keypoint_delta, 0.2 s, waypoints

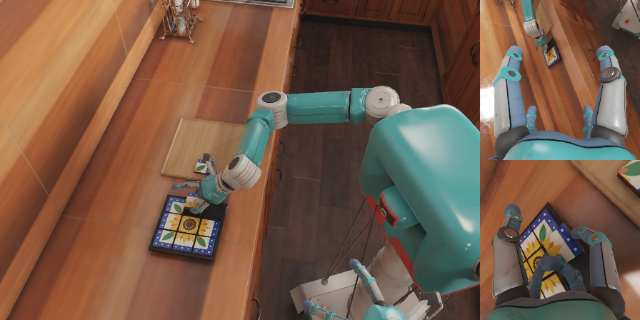R -128 1028 696, -64 76 11, 75 65 -14, 46, tips 0 -76 122, 31 0 125, 0 -17 79, -31 0 125. L 177 700 258, -34 67 66, 92 37 10, 126, tips 0 73 123, 73 0 123, 0 -73 123, -73 0 123. Base. Camera 1076, 0 77 63, 100 0 0

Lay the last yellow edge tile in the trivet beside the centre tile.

R501506500497496500504502499t500499500i493500499m500500500r507500499 L500500500500500500500500500 B500500500
